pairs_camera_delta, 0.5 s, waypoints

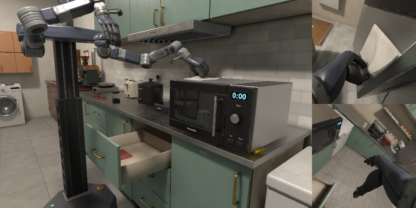R -200 -271 908, -1 98 19, 60 16 -78, 96, tips 15 -12 123, 21 106 124, 4 106 125, -13 107 122, -28 104 102. L 277 -171 1208, 47 77 43, -62 -6 78, 23, tips 15 -28 125, 21 -65 126, 4 -67 126, -14 -67 123, -29 -68 110. Camera 1271, 0 -98 -19

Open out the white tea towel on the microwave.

R: position x=+1 y=+0 z=+0 | L: position x=+1 y=+2 z=+0 rotation rx=+0.1 ry=+0.1 rz=-0.5 grip=+21 thumb thumb_x=+0 thumb_y=+10 thumb_z=-1 index index_x=+0 index_y=-12 index_z=-1 middle middle_x=+0 middle_y=-8 middle_z=+0 ring ring_x=+1 ring_y=-7 ring_z=-1 little little_x=+1 little_y=-9 little_z=-1
